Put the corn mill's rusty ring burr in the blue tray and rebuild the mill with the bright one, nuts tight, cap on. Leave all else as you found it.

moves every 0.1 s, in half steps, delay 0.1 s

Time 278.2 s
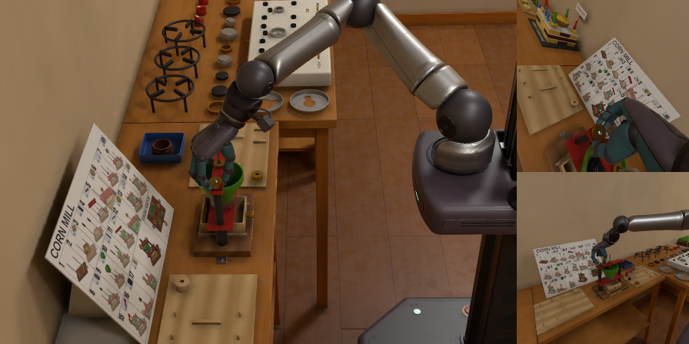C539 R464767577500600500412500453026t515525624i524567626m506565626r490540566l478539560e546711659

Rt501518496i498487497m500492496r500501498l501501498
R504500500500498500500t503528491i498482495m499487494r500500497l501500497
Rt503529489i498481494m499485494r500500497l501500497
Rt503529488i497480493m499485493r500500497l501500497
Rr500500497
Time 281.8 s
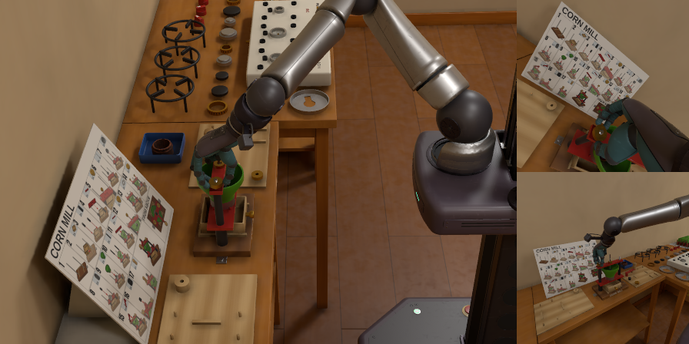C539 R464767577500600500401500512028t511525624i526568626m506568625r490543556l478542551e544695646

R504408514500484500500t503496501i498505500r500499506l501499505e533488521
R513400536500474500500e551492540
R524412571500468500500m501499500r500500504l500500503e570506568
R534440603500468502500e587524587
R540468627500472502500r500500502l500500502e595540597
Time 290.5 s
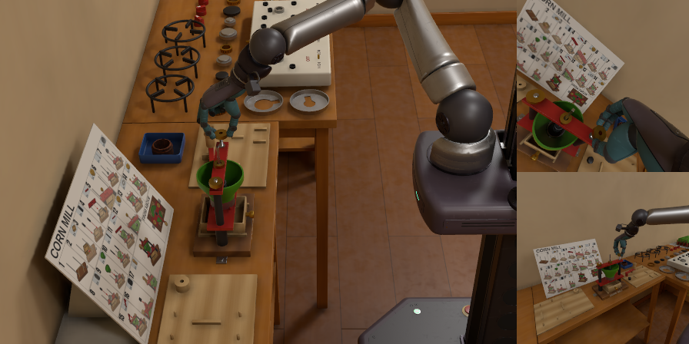C539 R466761613500600499400500504022t516528624i524565625m507564625r490543556l478542551e565703667

Rt500517496m499492497
R502502500
R502506500502500500500
R502512500
R502512498
R502514498
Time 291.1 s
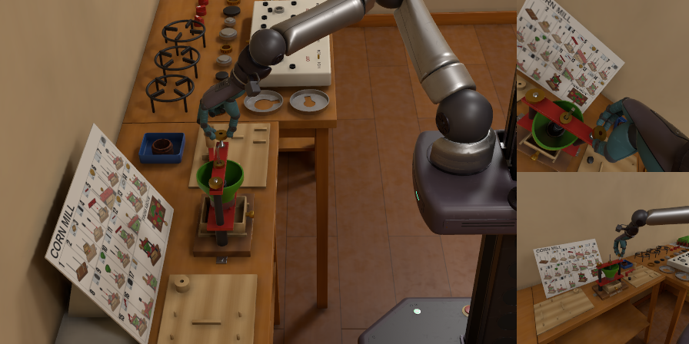C539 R466762613500600500400500504022t515528625i523564625m506564625r490543556l478542551e565703667

R502514498
R502514500
R502512500
hold
hold
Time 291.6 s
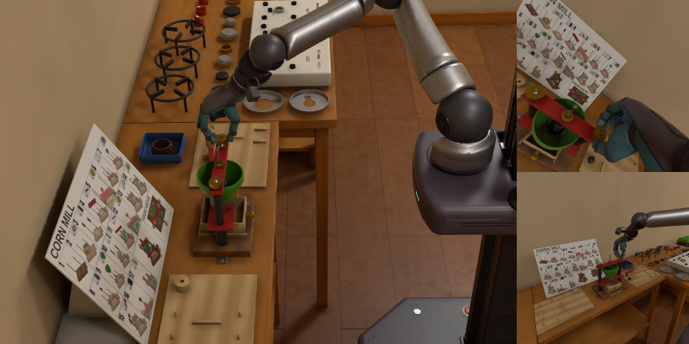C539 R466765613500600500400500504022t515528625i523564625m506564625r490543556l478542551e565704667

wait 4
R504500500
hold
hold
Rt500512497i499494499m500494498
Rt500503499i500498499m500498499
Rt500499500i500501500m500501500
Rt500496500i500503500m500503500
Rt500494500i500505500m500506500r500500501
R502500500t500492500i500509500m500509500r500498503l500500503
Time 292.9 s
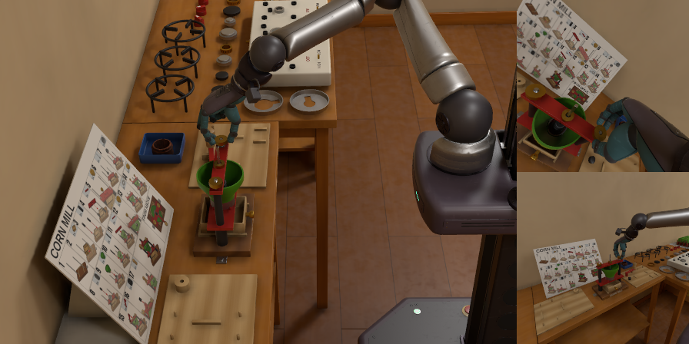C539 R466765613500600500400500504026t515526625i524567625m506566626r490543556l478542551e565704667

Rt500495500i500506500r500498506l500499503
Ri500502500m500503500r500499504l501498506
Rl500499503
Rr500500502l500500503
R502500498l500500502
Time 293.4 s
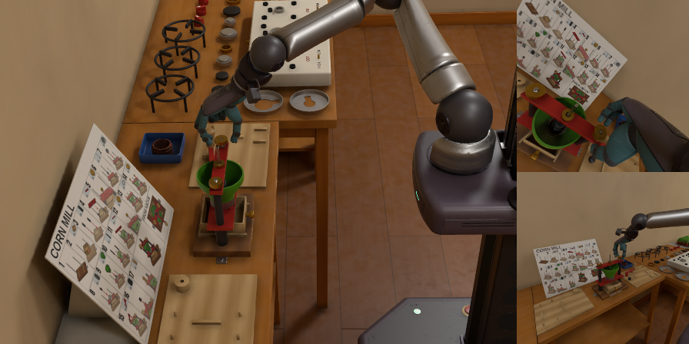C539 R466765613500600500400500504040t515519625i524574625m506575626r490541561l479540556e565704667

R504500498r500500502
R502502500r500500502
R490502514r500500502l500499501e496512506
R479500525r500500502e492518506
R473500519e484518503
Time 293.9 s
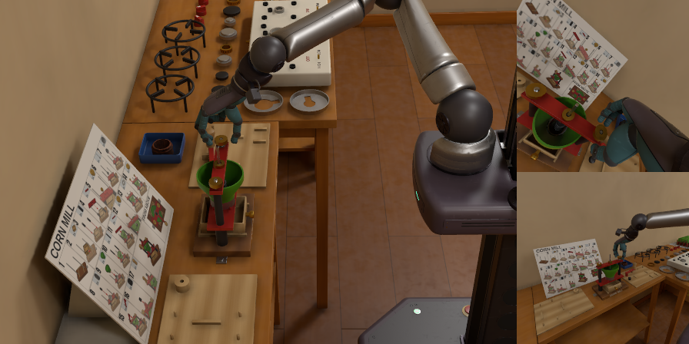C539 R466766613500600500400500504040t515519625i524574625m506574626r490541564l478540559e565704667

R474498505l501500501
R486498486t500501500
R493498478
R495498472t501508499
R493498468t502510499
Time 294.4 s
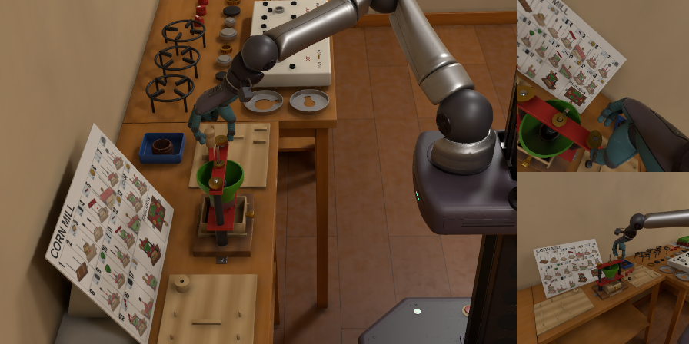C539 R462766615501600500400501504046t513513625i524574625m506574626r490541566l479539560e562706667

R487498470t505511499
R481498477t507514499
R476498489t507517499
R474498503t504519498e482512497
R479498517t500517498
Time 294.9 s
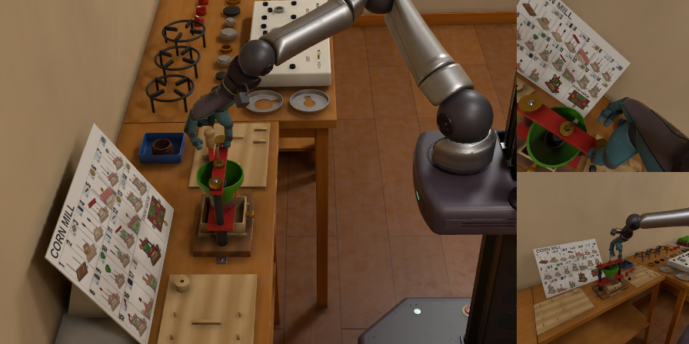C539 R459766610500600500400500504043t519516625i524574625m506574626r490541566l479539560e557705664

R487498526t497512498
R497498532t494506499
R507500534t493500500
R515500528t492495501
R523502521t492490502
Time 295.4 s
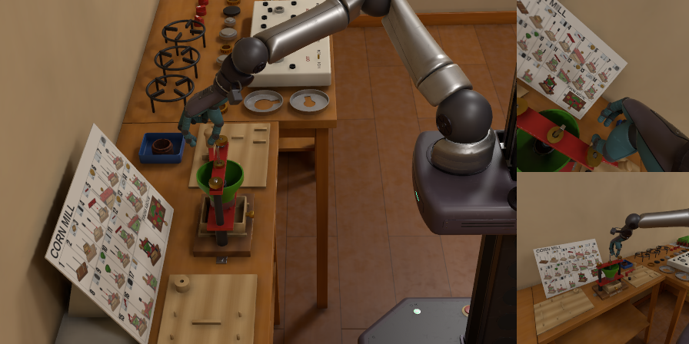C539 R456766614500600500400500504024t519535622i524574625m506574626r490541566l479539560e558707665

R528502509t493486503
R530502497500500500500t495483503
R525502483t498480503
R521502473t502480503e498498498
R511502466t506483502
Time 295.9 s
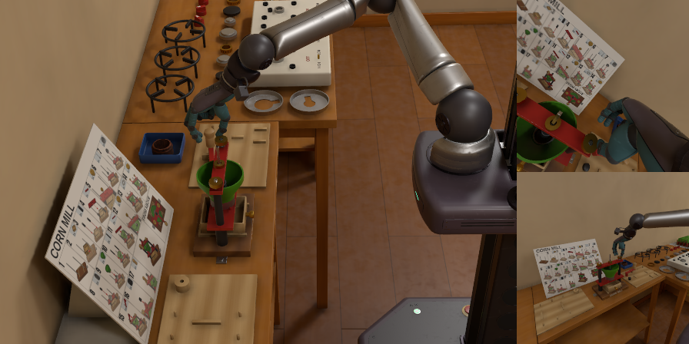C539 R460766616500600500400500504032t507527623i524574625m506574626r490541566l479539560e562706667

R501500464t509490501
R489500470t510497500
R483498479t509503500
R480498493t505506500
R480498503t503509500
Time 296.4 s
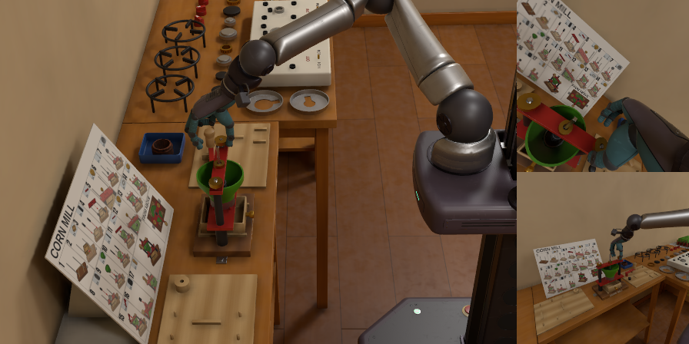C539 R459766610500600500400500504051t517508625i524574625m506574626r490541566l479539560e558705664

R482500515t500510500
R487500522t497512500
R495500530t495513499
R503500536t492514499e515514516
R511500536t488514499e523510517
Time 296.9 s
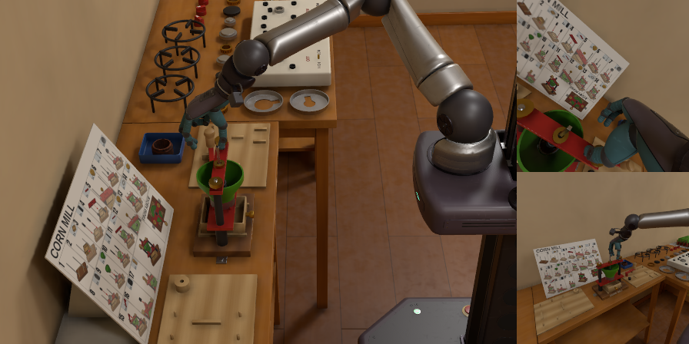C539 R457766611500600500400500504045t527514625i524574625m506574626r490541566l479539560e557706664

R519500531t485512499
R523502525t482510499
R525502517t479508499
R520502507t476505499
R516502499t474501499
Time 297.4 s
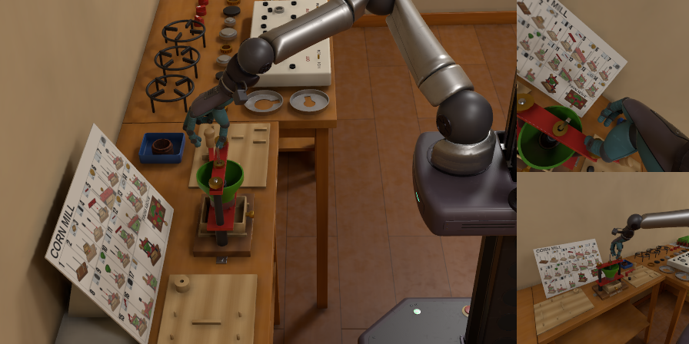C539 R459766613500600499400500505033t532526623i524574625m506574626r490541566l479539560e560706666

R508502494t472498499
R502502492t474495499
R492502494t473494498
R486502500t475494497e480510495
R480502509t478495497
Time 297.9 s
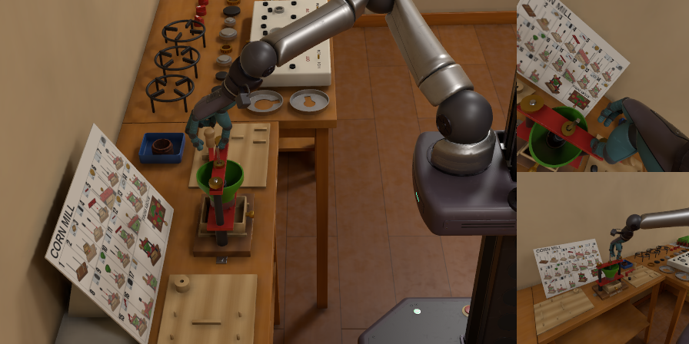C539 R460766609500600500400500504034t518525624i524574625m506574626r490541566l479539560e559705664

R481500519t480496497
R483500531
R487500540
R496502548t482505497
R504502550t481507497
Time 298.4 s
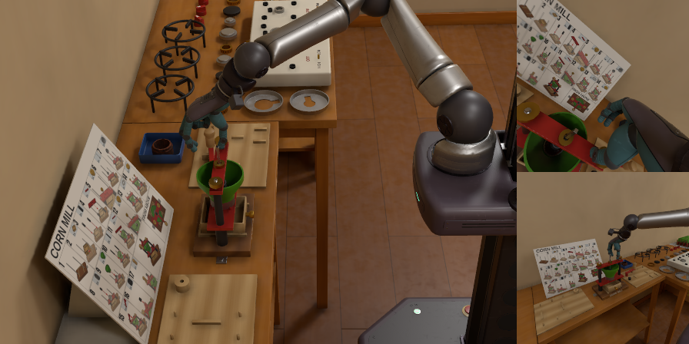C539 R457766609500600499400500505045t515514624i524574625m506574626r490541566l479539560e556706664

R512502550t478509496
R520502545t475509496
R523504537t472509496
R525504529t469507496e523504515
R523504519e516504511
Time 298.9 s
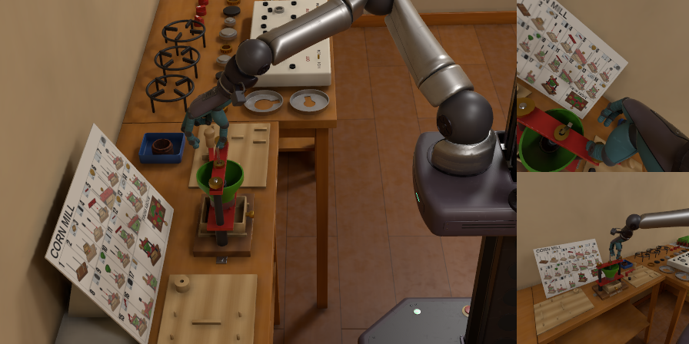C539 R459766611500600499400500505037t525522624i524574625m506574626r490541566l479539560e560705665

R516504509t468501496e508502506
R508504502t468499496e498502500
R502502496t473503496
R503500482t489510497
R517500477500498500500t510502502
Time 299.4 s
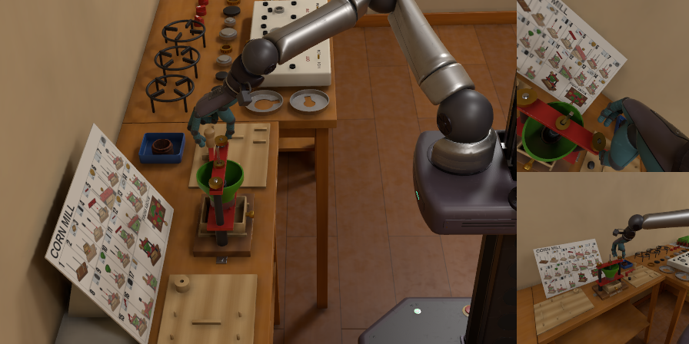C539 R461767613500600500400500505039t494520621i524574625m506574626r490541566l479539560e560705666

R530496495t513501503
R536496513t518501504
R529498515t516503502
R518498513t515502501
Rt507499501
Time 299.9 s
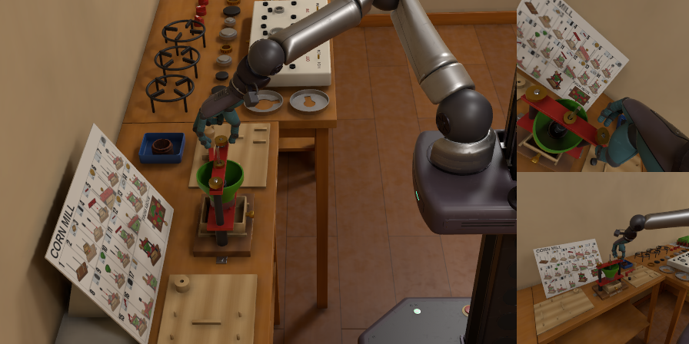C539 R466767612500600500400500504037t511522624i524574625m506574626r490541566l479539560e564704667

Rt502498500
hold
hold
R488496514
R477496527e492516504
R469496523e484518503
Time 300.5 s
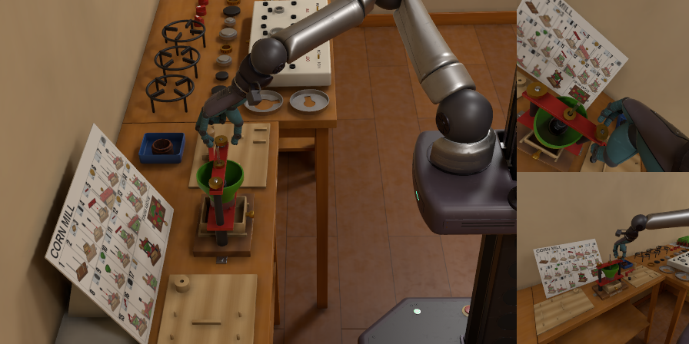C539 R465766613500600500400500504039t515520624i524574625m506574626r490541566l479539560e564704667

R472498509
R484496491
R493498478
R495498472t501506500
R493498468t503508500
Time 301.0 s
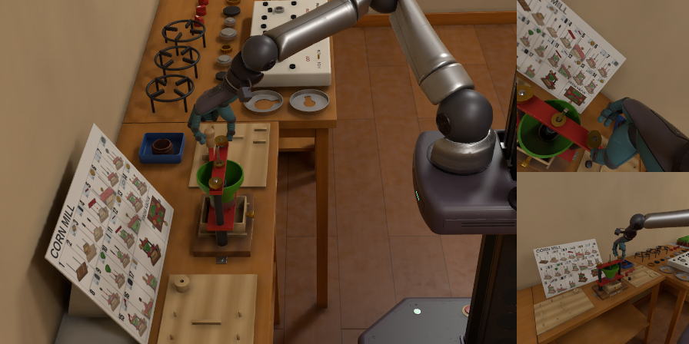C539 R462766615500600500400500504045t512514624i524574625m506574626r490541566l479539560e562706667

R487498470t506510500
R481498477t508513500
R476500487t508516499
R474500501t505519499
R478500515t501518498e490514502
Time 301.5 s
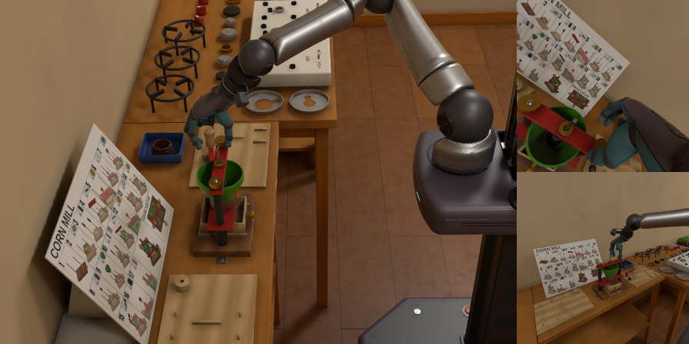C539 R460766610501600500400501504047t518512625i524574625m506574626r490541566l479539560e558705664

R485498525t497513498
R495498532t494507498
R505498534t492501499
R515500530t491496500
R523500521t492492502
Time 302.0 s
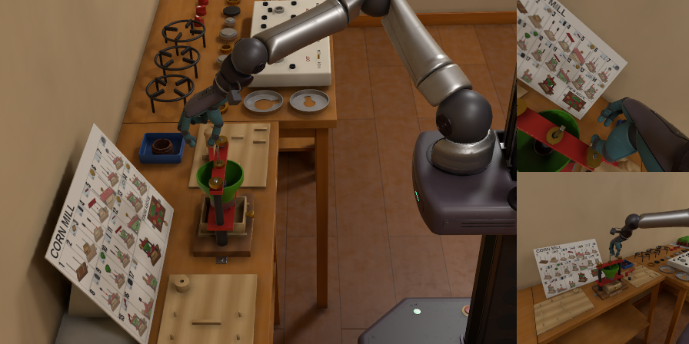C539 R456766614500600500400500504025t519534622i524574625m506574626r490541566l479539560e558707665

R528502509t493488502
R530502497t495485503
R525502485t498482503
R521502475t502481503e500498498
R511502468t506483502
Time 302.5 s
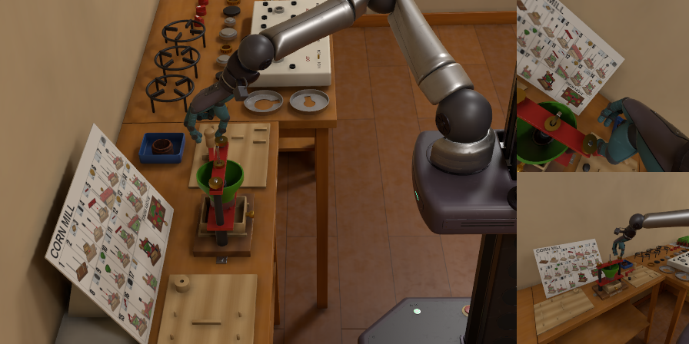C539 R460766616500600500400500505031t508528623i524574625m506574626r490541566l479539560e561706667

R501500464t509489501
R491500468t511496501
R483500477t510502501
R480500489t508507501
R478500501t505511500
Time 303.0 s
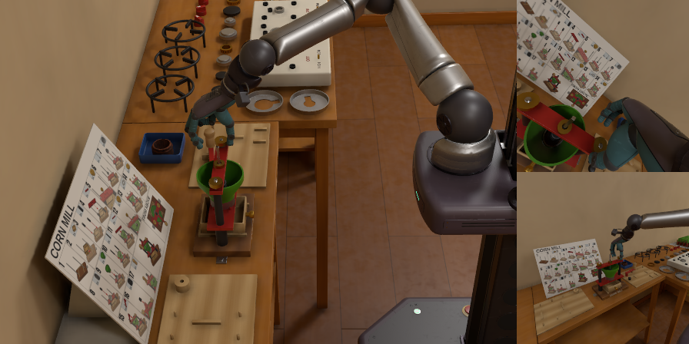C539 R459766611500600500400500504053t516506625i524574625m506574626r490541566l479539560e558706664

R482498513t503514500
R487498522t499515499
R495498530t496515499
R503500534t494514499e515510516
R511500534t492511499
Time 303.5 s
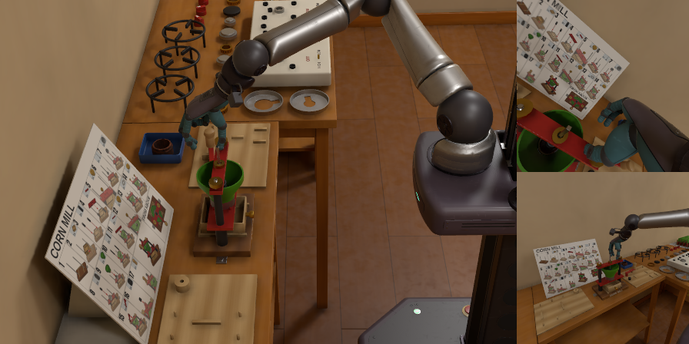C539 R457766611500600500400500504043t527516625i524574625m506574626r490541566l479539560e557706664

R519500531t488506499
R527502519t486498500
R530504507t484490502
R528504491t482484503
R523504479t485478504
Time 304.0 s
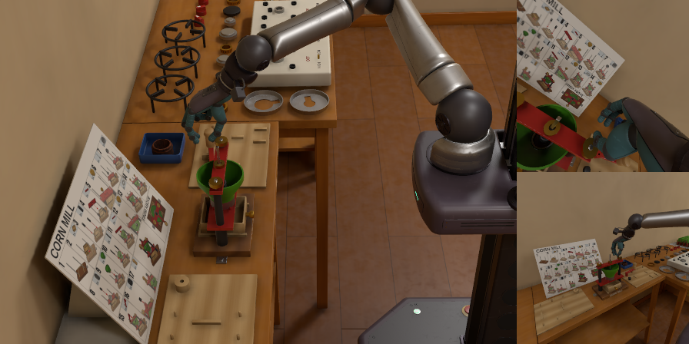C539 R459766616500600500400500505019t517540619i524574625m506574626r490541566l479539560e561706667

R515504471t491474504
R505504468t499475503
R495504468t505481502
R485502475t510490502e476506489
R480500487t514498502e476510491
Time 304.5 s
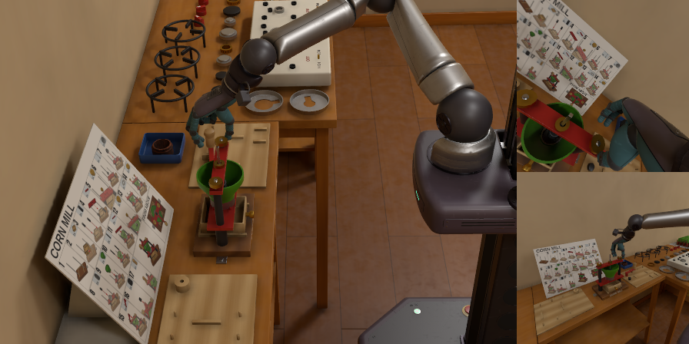C539 R460767612500600500400500504048t500511623i524574625m506574626r490541566l479539560e560705665

R478500499t515505502
R480498511t514511502
R485500519t510518501
R493500526t505522500
R501500530t500525499
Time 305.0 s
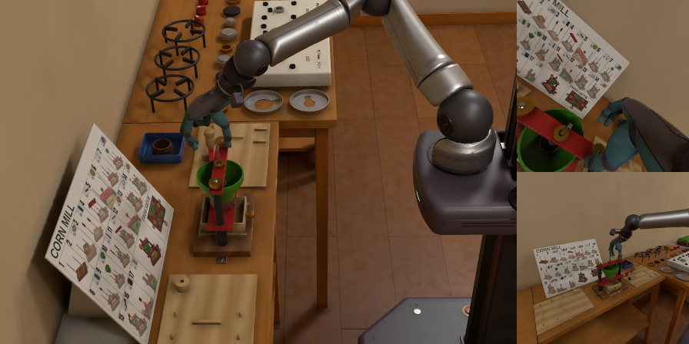C539 R457767611501600500400501504059t520500625i524574625m506574626r490541566l479539560e557706664

R509500532t497526498
R515500528t493527498
R517500521t489526498
R518500513t486525497e516502509
R514500504t483523497
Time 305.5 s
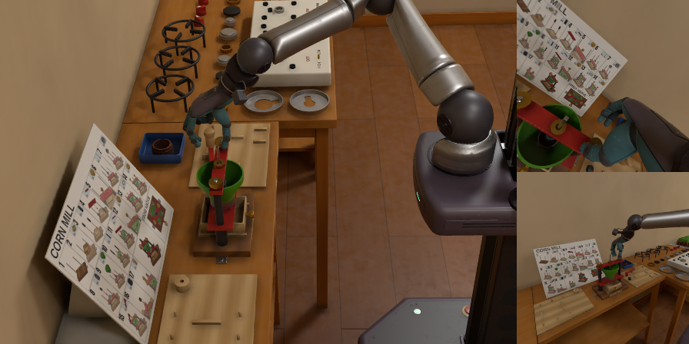C539 R460767614500600499400500504044t533516624i524574625m506574626r490541566l479539560e560706666

R510500496t482521497
R502500488t480518496
R497500484t480516496
R502500486t480515495
R512500490502498500500t480514495
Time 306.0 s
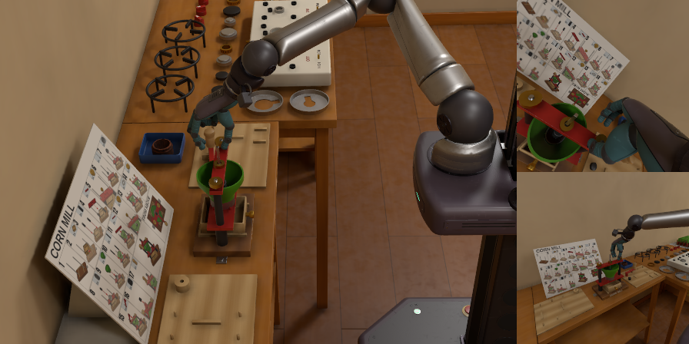C539 R462767611500600500400500504035t523524624i524574625m506574626r490541566l479539560e560705665

R520498505502486502500t482512495
R525498521500472502500t485509496e533528533
R523496531500460502500t487505497e538548545
R519496533500456502500t487502498
R511496526500464502500t489503498
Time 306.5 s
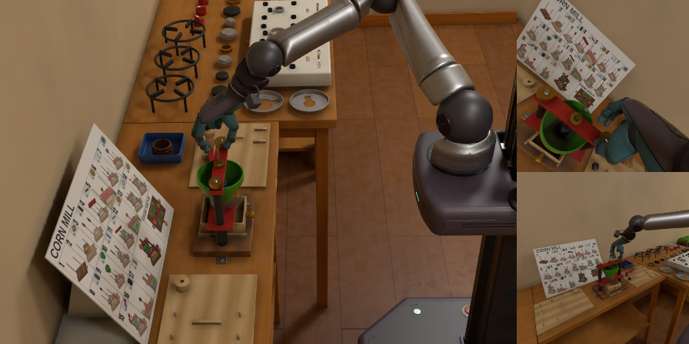C539 R465767610500600500400500491032t509527623i524574625m506574626r490541566l479539560e564709670

Rt496502499
Rt504497501
Rt511492503
Rt512491503
hold
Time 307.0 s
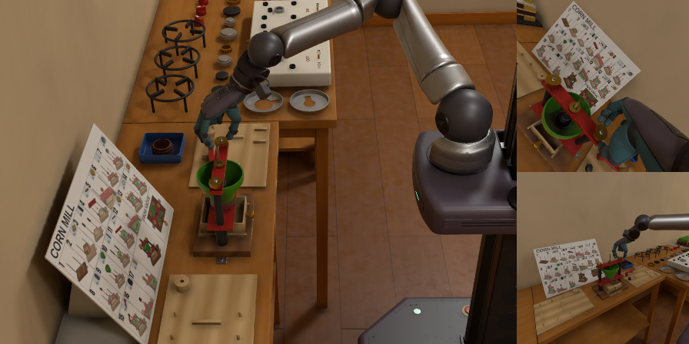C539 R466767613499600500402499478033t506526622i524574625m506574626r490541566l479539560e566712672

R502500500500502500500t504497501
R502500500500508500500
R502500500500514500500
R502498498500522500500
R502498498500528500500
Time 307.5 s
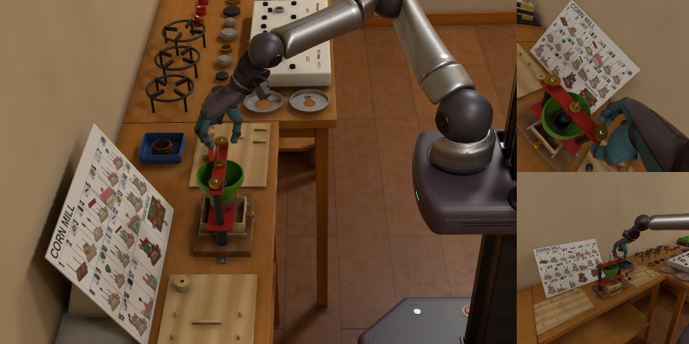C539 R466767613500600500402500481039t515520625i524574625m506574626r490541566l479539560e566711671

R502498498500530500500
R502498498500530500500
R502498500500524500500
R500498502500518500500
R488498514e492500496
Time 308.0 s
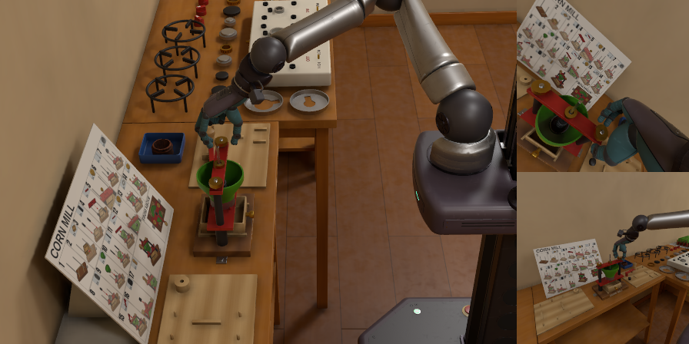C539 R466767613500600500400500501039t515520625i524574625m506574626r490541566l479539560e565704667

R477498525e488512500
R471498521500502500500e482516501
R474498507e478510495
R484498489e480502491
R493498478t500504499e482498489
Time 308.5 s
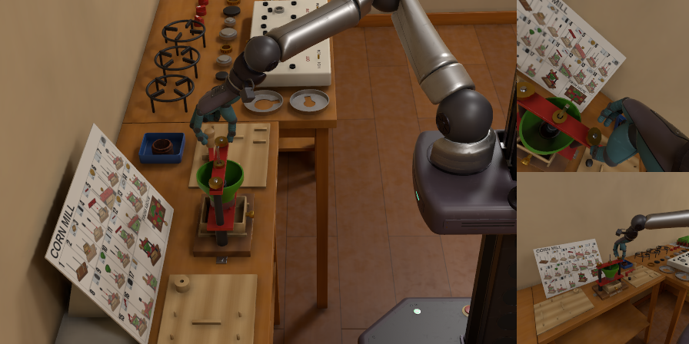C539 R462767616500600500400500504044t514515625i524574625m506574626r490541566l479539560e562706667

R495498472t501507499e482496489
R495498468t503510499e480496487
R489498470t506512499
R481498475t509514499
R476498487t510517499
